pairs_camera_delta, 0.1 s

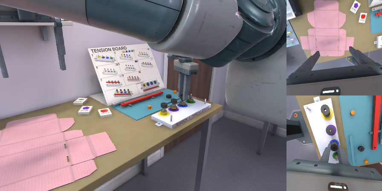R 191 2 895, 0 94 35, -37 -32 87, 28. L -293 -73 508, 0 94 35, 80 -21 56, 128. Base. Camera 380, 0 -94 -35

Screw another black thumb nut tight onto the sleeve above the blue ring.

R: position x=+0 y=+0 z=+0 rotation rx=+0.3 ry=+31.8 rz=+11.9 grip=-28 | L: position x=+0 y=+0 z=+0 rotation rx=+0.0 ry=+0.0 rz=+0.1 | base forward=+0 left=+0 turn_left=+0.0
